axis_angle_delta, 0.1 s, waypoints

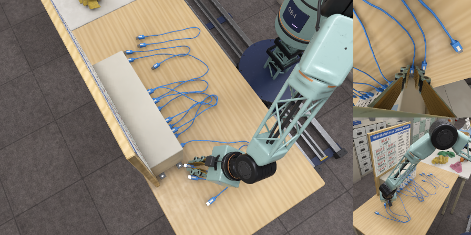R 893 338 30, 34 -36 -87, 72 69 0, 15. Camera 1017 463 1093, -15 -30 -94, -86 51 -2

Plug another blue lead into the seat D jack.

position: 0.0 0.0 2.0; rotation: 0.10 -0.24 0.97 0.7; gripper: 0.0
